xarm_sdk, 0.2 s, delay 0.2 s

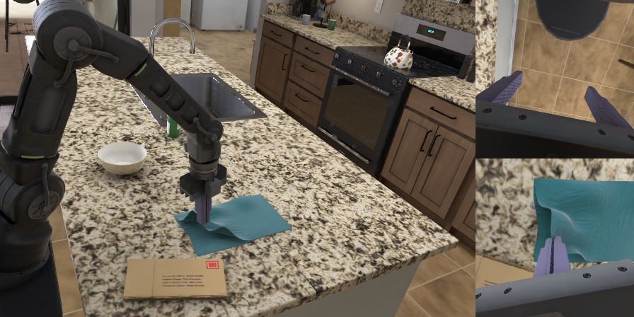R 68 -582 63, 3 -9 -100, 30 -95 10, 2. L 387 -59 214, 0 0 -100, 0 100 0, 110. Camera -646 -221 697, 74 -46 -49, -46 -88 13
right.set_servo_cartesian([67.8, -581.9, 62.7, 174.4, -0.1, 17.6])
right.set_gripper_position(16)
left.set_servo_cartesian([386.6, -59.0, 214.4, 179.9, -0.1, 179.9])
left.set_gripper_position(850)

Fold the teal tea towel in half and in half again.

right.set_servo_cartesian([38.2, -561.3, 41.7, 165.1, 0.8, 4.7])
right.set_gripper_position(0)
left.set_servo_cartesian([386.3, -58.8, 214.5, 180.0, 0.0, 179.9])
